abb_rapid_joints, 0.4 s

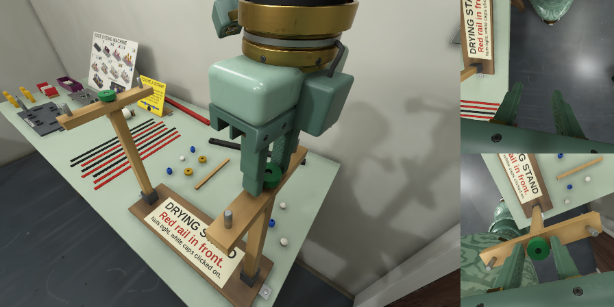R joints 135 23 -83 114 -91 116 -165, 332 -53 1146, 0 0 -100, 65 -76 0, 37. L joints 139 71 -90 130 -109 140 -125, 323 295 1128, 0 0 -100, -69 72 0, 41. Torso joints 266. Base. Head -3 41. Camera 180 -5 1309, 75 -4 -66, -5 -100 0
T_ROB_R: MoveAbsJ [135.0,23.5,-83.5,114.5,-91.5,116.0,-165.0], vmax, fine, tool0;
T_ROB_R: g_MoveTo 36.7;
T_ROB_L: MoveAbsJ [139.5,70.8,-89.7,129.9,-109.4,140.0,-125.4], vmax, fine, tool0;
T_ROB_L: g_MoveTo 40.5;
Set_torso [266.3];
Set_base [0.0,0.0,0.0];
Set_head [-3.1,41.4];

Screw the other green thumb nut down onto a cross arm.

T_ROB_R: MoveAbsJ [134.9,23.5,-83.4,114.7,-91.5,115.8,-164.9], vmax, fine, tool0;
T_ROB_R: g_MoveTo 0.0;
